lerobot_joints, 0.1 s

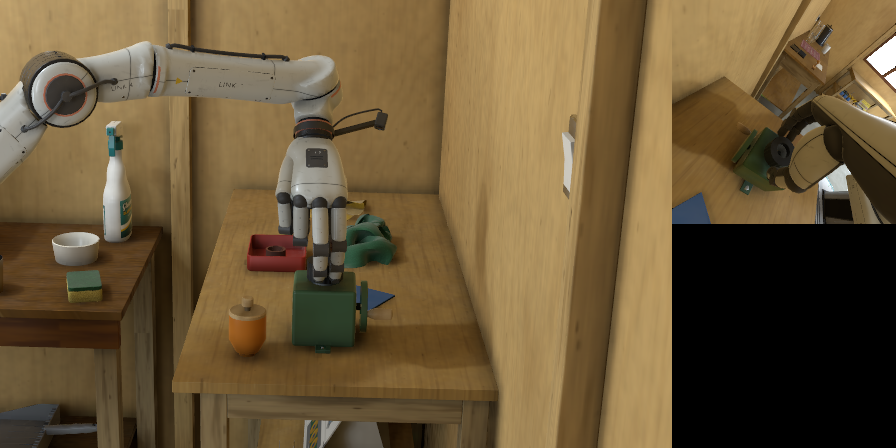R joints -14 40 58 -75 119 72, 714 25 128, 0 0 -100, -14 -99 0, 64, tips 22 24 177, 34 109 178, 9 109 178, -15 57 89, -31 56 80. Torso joints 369. Camera 398 -1622 726, 19 93 -30, 98 -19 3
{"j1.pos": -13.8, "j2.pos": 39.9, "j3.pos": 57.7, "j4.pos": -74.5, "j5.pos": 119.0, "j6.pos": 71.7, "grip.pos": 47, "thumb_x.pos": 21.6, "thumb_y.pos": 23.8, "thumb_z.pos": 176.6, "index_x.pos": 33.8, "index_y.pos": 108.8, "index_z.pos": 177.9, "middle_x.pos": 9.1, "middle_y.pos": 109.4, "middle_z.pos": 178.2, "ring_x.pos": -14.6, "ring_y.pos": 57.4, "ring_z.pos": 88.7, "little_x.pos": -31.0, "little_y.pos": 56.1, "little_z.pos": 79.9, "t1.pos": 369.0}

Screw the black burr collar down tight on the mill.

{"j1.pos": -14.1, "j2.pos": 32.0, "j3.pos": 70.3, "j4.pos": -68.1, "j5.pos": 100.6, "j6.pos": 70.7, "grip.pos": 47, "thumb_x.pos": 21.7, "thumb_y.pos": 23.7, "thumb_z.pos": 176.7, "index_x.pos": 33.7, "index_y.pos": 109.3, "index_z.pos": 177.8, "middle_x.pos": 9.1, "middle_y.pos": 109.3, "middle_z.pos": 178.2, "ring_x.pos": -14.6, "ring_y.pos": 57.4, "ring_z.pos": 91.7, "little_x.pos": -30.0, "little_y.pos": 56.1, "little_z.pos": 81.9, "t1.pos": 369.1}
